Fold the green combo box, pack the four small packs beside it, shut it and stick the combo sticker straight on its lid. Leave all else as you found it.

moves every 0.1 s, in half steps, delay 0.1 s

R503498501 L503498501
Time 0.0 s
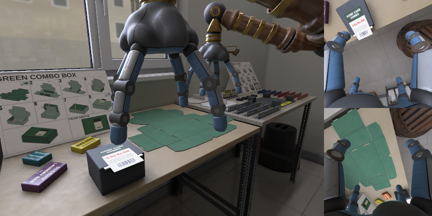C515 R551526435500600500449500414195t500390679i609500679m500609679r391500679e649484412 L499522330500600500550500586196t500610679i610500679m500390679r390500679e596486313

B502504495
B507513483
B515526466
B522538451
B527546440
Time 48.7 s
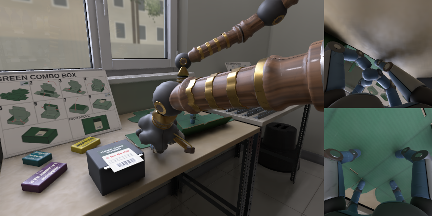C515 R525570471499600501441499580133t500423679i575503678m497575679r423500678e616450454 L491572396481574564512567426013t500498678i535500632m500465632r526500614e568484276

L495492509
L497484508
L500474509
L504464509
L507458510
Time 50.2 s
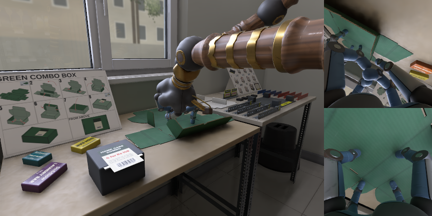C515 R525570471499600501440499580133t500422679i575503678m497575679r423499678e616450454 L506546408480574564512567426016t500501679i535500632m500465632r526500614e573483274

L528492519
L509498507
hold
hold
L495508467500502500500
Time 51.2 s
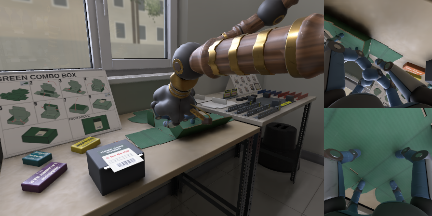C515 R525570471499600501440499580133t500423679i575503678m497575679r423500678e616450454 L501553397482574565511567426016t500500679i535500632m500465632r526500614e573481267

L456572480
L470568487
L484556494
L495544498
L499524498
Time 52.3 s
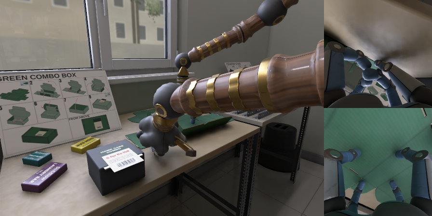C515 R525570471499600501440499580133t500422679i575503678m497575679r423500678e616450454 L492573393482574565510567426012t500496676i535500632m500465632r526500614e567483273

L492502512
L495500509
L496500506
L494500507
L493498509
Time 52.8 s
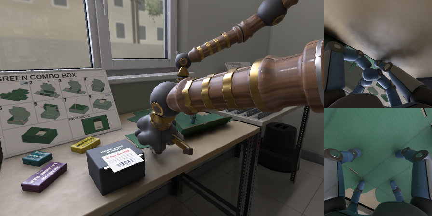C515 R525570471499600501440499580133t500423679i575503678m497575679r423500678e616450454 L490572395482574564511567426012t500496677i535500632m500465632r526500614e566484275

L492496512
L494496511
L495494513
L495490513
L497482512
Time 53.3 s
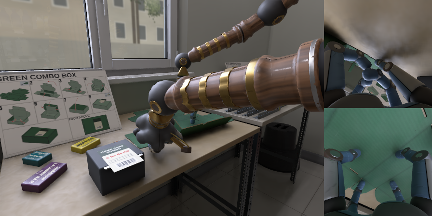C515 R525570471499600501441499581134t500423679i575504678m496576679r423499678e616450454 L489572396482575564511566426015t500499678i535500632m500465632r526500614e566485277

L498476512
L501476508
L503480507
L504492500
L507506495
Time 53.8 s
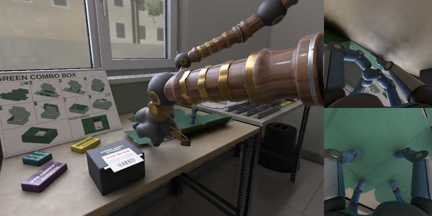C515 R525570471499600501441499581134t500422679i575504678m496576679r423499678e616450454 L489567397482575564511566426020t500504681i535500632m500465632r526500614e566485276

L506522493
L504530494
L499522498
L496508506
L495502509
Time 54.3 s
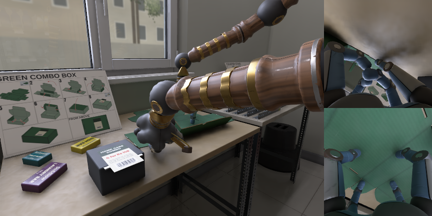C515 R525570471499600501441499581134t500422679i575504678m496576679r423499678e616450454 L490572396482574565510567426014t500498678i535500632m500465632r526500614e566485276

L495500509
L495496509
L495492509
L497484508
L500474509
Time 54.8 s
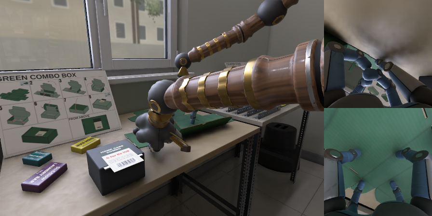C515 R525570471499600501441499581135t500423679i576504678m496577679r423499678e616450454 L489571397482574564511566426016t500500679i535500632m500465632r526500614e566485277

L503466507
L507460510
L513454514
L521448517
L527448521
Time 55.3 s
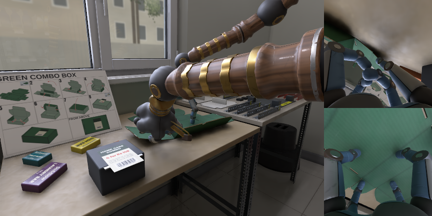C515 R525570471499600501441499581135t500423679i576504678m496577679r423499678e616450454 L490563398482575564511566426019t500504681i535500632m500465632r526500614e567484275

L529452522
L536456522
L539462525
L542468527
L543474529
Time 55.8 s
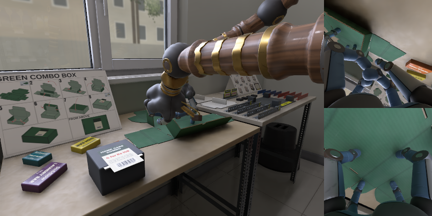C515 R525570471499600501441499581135t500423678i576504678m496577679r423499678e616450454 L498550404481574564511567426016t500501679i535500632m500465632r526500614e569484274

L546480530
L545484528
L528490519
L509498507
L503500501
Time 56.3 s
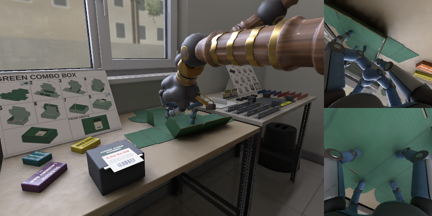C515 R525570471499600501441499581135t500423678i576504678m496577679r423499678e616450454 L509545411481574564511567426016t500501679i535500632m500465632r526500614e571484274

hold
L499502494500502500500
L491508469500504500500
L479516441500504500500
L459530435500504500500
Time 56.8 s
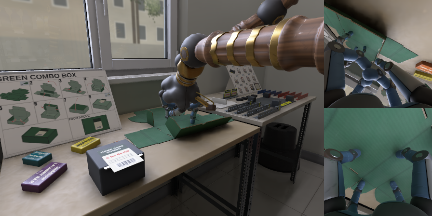C515 R525570471499600501441499581135t500422678i576504678m496577679r423499678e616450454 L509546409482574565510567426016t500501679i535500632m500465632r526500614e571483273

L442544447
L437560460
L443572470e474504511
L457572481
L471566489
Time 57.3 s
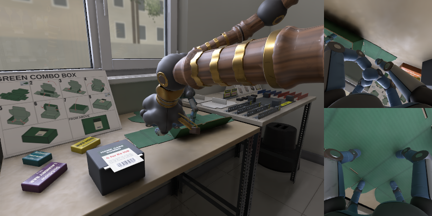C515 R525570471499600501441499581135t500422679i576504678m496577679r423499678e616450454 L494559395484574565508567426016t500501679i535500632m500465632r526500614e567482269

L484556494
L495544498
L501524502
hold
hold
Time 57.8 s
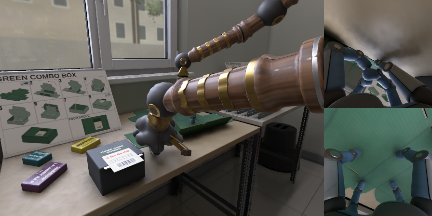C515 R525570471499600501441499581135t500422678i576504678m496577679r423499678e616450454 L490572394484574565508567426012t500496677i535500632m500465632r526500614e564484274

hold
R509504490m504502500r498501501 L499482507494496496500
R512484486499492498500t500497500i504496501m504504500r497501501 L494466516486492493500
R514466483500484500500t500497500i504497500m502503500r496500501e528490525 L487460530474486490500
R522458480500474500500i503499500m500503500 L480464539466480486500
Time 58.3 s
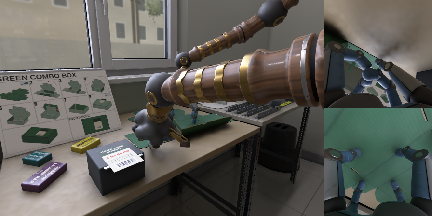C515 R526568469500600500438499578139t500420679i579500679m500579679r420500679e618451455 L488569396484579559514561422015t500500679i535500632m500465632r526500614e565485276

R534470468500464500500 L476468545461476484500
R539486459500456500500 L472474547458476483500
R540496457500454500500i501500500 L472476547458476483500
R538498457501456497500e528494514 L473476544461476484500
R540500457501456497500e522490516 L473476544461478484500
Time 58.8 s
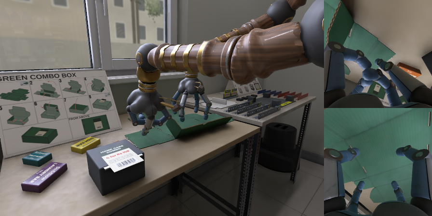C515 R535563460499600501414498550143t500419679i581500679m500581679r418500679e631450461 L481562407488596525538527412016t500500679i535500632m500465632r526500614e559489307

R540498457500454500500 L474478546460478483500e446470656
R532498464500462500500 L479478537466480486500e445466624
R518500481499480498500 L486484517
hold
hold
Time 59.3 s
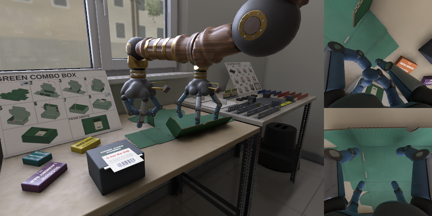C515 R542563452499600502402498521143t500419679i582500679m500581679r418500679e637448465 L476558415497600499553500415016t500500679i535500632m500465632r526500614e548483337

L501498497500500500500
Lt500511504m500505502
hold
Lt500511504m500495505
Lt500509502m500492506
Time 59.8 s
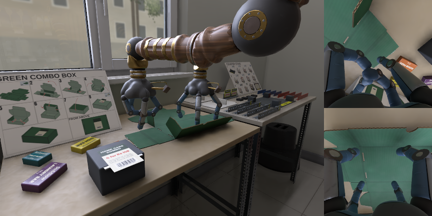C515 R542563452499600501402499522143t500419679i582500679m500581679r418500679e637448465 L476558415497600498553500415022t500510682i535500632m500469634r526500614e548483338

Lt500509501m500492506
Lt500509501m500495505
Lt500510501m500496505
L501500497t500511501m500497504
Lt500511501m500497504
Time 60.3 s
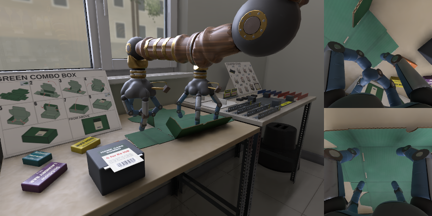C515 R542563452499600501402499522143t500419679i582500679m500581679r418500679e637448465 L477558415497600498553500415047t500525685i535500632m500459643r526500614e548483338

Lt500511500m500498504
Lt500510500m500498504
Lt500510499m500498504
Lt500512500m500498504
Lt500514500m500498504
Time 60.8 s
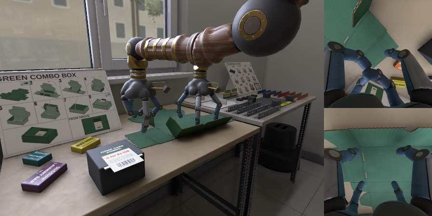C515 R542563452499600501402499522143t500419679i582500679m500581679r418500679e637448465 L476558415497600498553500415068t500542684i535500632m500455649r526500614e548483338

Lt500516500m500497504
Lt500517500m500497504
Lt500517499m500497504
Lt500517499m500497504
Lt500517498m500497504
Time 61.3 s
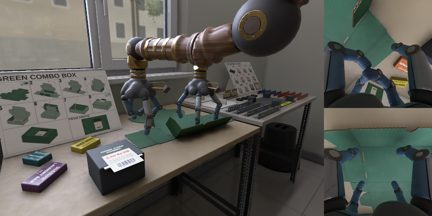C515 R542563452499600501402499522143t500419679i582500679m500581679r418500679e637448465 L476558415497600498553500415099t500568684i535500632m500451656r526500614e548483338

Lt500517497m500497503
Lt500516496m500497503
Lt500513496m500497503
Lt500507498m500497503
Lm500497503
